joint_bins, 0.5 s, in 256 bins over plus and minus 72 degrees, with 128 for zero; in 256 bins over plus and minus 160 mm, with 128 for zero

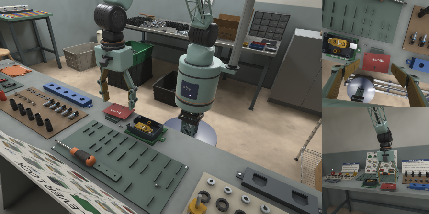R joints 9 32 114 2 33 -16, 710 -99 917, 1 2 -100, 9 -100 -2, 125. Torso joints 69. Base. Camera 1242 420 1386, -72 -41 -56, -52 85 5

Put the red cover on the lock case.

129 130 129 129 125 126 181 128 128 128 128
